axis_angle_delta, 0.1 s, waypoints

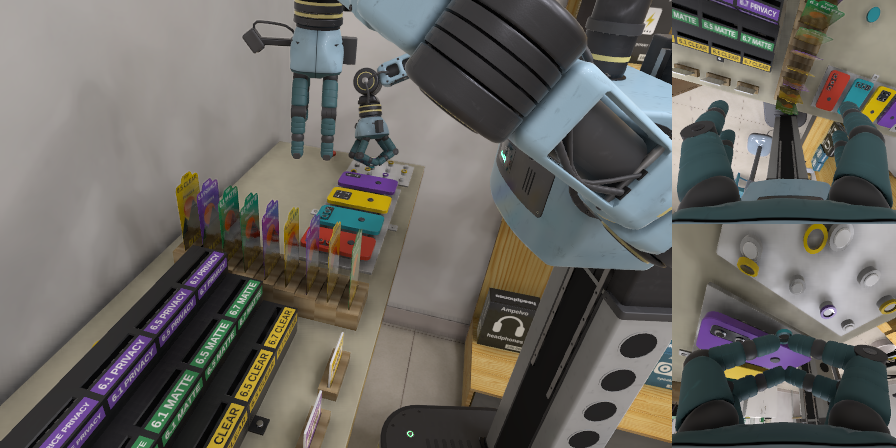R 271 -479 50, -15 39 -91, -93 -37 0, 6, tips 19 -11 109, 19 11 109, -19 7 108, -19 -5 108. L 427 20 336, 0 0 -100, 0 -100 0, 112, tips 19 66 131, 19 -66 131, -19 -66 131, -19 66 131. Base. Camera 417 627 568, -4 -85 -53, -100 1 7

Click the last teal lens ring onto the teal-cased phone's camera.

right position: 4.5 9.3 1.9; rotation: -0.82 -0.32 0.48 7.1; gripper: 0.0; thumb: 0.0 0.4 -0.2; index: 0.0 -0.8 -0.5; middle: 0.0 -0.5 -0.4; ring: 0.0 0.6 -0.4
left position: 0.0 0.0 0.0; rotation: -0.80 -0.60 0.00 0.1
base: 0.0 0.0 0.0
